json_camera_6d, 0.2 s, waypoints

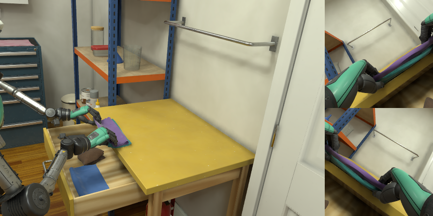R -227 146 1277, 48 42 77, 54 -83 12, 2, tips 18 34 125, 23 52 126, 5 50 127, -13 48 122, -27 49 110. L -321 72 1437, 71 57 41, -66 74 10, 1, tips 15 -37 126, 20 -54 126, 3 -53 127, -13 -49 122, -28 -49 109. Base. Camera 1515, 7 -92 -38
{"right": {"position": [-0.227, 0.146, 1.277], "rotation": [-0.693, -0.364, 0.622, 0.542, -0.832, 0.116], "gripper": 0.002, "thumb": [0.018, 0.034, 0.125], "index": [0.023, 0.052, 0.126], "middle": [0.005, 0.050, 0.127], "ring": [-0.013, 0.048, 0.122], "little": [-0.027, 0.049, 0.110]}, "left": {"position": [-0.321, 0.072, 1.437], "rotation": [0.243, 0.344, -0.907, -0.662, 0.742, 0.104], "gripper": 0.001, "thumb": [0.015, -0.037, 0.126], "index": [0.020, -0.054, 0.126], "middle": [0.003, -0.053, 0.127], "ring": [-0.013, -0.049, 0.122], "little": [-0.028, -0.049, 0.109]}, "base": [0.000, 0.000, 0.000]}

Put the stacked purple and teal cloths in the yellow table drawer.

{"right": {"position": [-0.227, 0.143, 1.274], "rotation": [-0.692, -0.366, 0.622, 0.549, -0.826, 0.125], "gripper": 0.000, "thumb": [0.018, 0.061, 0.115], "index": [0.020, 0.038, 0.120], "middle": [0.004, 0.041, 0.122], "ring": [-0.013, 0.047, 0.121], "little": [-0.028, 0.049, 0.110]}, "left": {"position": [-0.321, 0.068, 1.435], "rotation": [0.244, 0.345, -0.906, -0.672, 0.734, 0.099], "gripper": 0.000, "thumb": [0.017, -0.066, 0.114], "index": [0.020, -0.038, 0.120], "middle": [0.005, -0.043, 0.122], "ring": [-0.013, -0.047, 0.122], "little": [-0.028, -0.049, 0.109]}, "base": [0.000, 0.000, 0.000]}
